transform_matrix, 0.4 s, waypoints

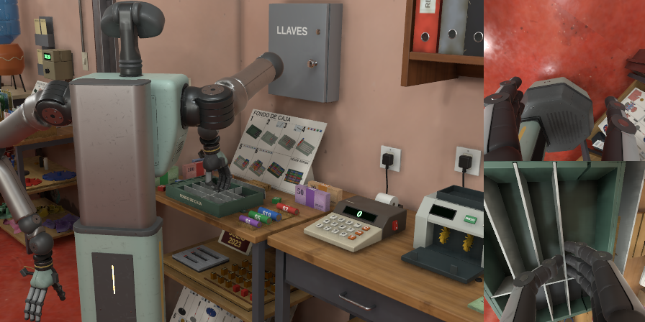R 485 -166 849, 15 -13 -98, 74 -64 20, 0, tips 0 -10 145, 23 7 147, 0 8 147, -23 8 147. L 134 371 508, 0 0 -100, 97 -25 0, 126, tips 0 76 145, 23 -74 147, 0 -74 147, -23 -74 147. Base. Camera -1549 -560 1518, 95 14 -26, 15 -99 0
right matrix: 0.651 0.743 0.154 0.485 0.759 -0.638 -0.131 -0.166 0.001 0.203 -0.979 0.849; gripper: 0.000; thumb: 0.000 -0.010 0.145; index: 0.023 0.007 0.147; middle: 0.000 0.008 0.147; ring: -0.023 0.008 0.147
left matrix: 0.253 0.968 0.000 0.134 0.968 -0.253 0.003 0.371 0.003 0.000 -1.000 0.508; gripper: 0.126; thumb: 0.000 0.076 0.145; index: 0.023 -0.074 0.147; middle: 0.000 -0.074 0.147; ring: -0.023 -0.074 0.147
base: 0.000 0.000 0.000

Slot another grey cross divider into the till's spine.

right matrix: 0.651 0.743 0.154 0.486 0.759 -0.637 -0.132 -0.166 0.000 0.203 -0.979 0.848; gripper: 0.005; thumb: 0.000 -0.012 0.144; index: 0.023 0.011 0.147; middle: 0.000 0.011 0.147; ring: -0.023 0.011 0.147
left matrix: 0.253 0.968 0.000 0.134 0.968 -0.253 0.003 0.371 0.003 -0.001 -1.000 0.508
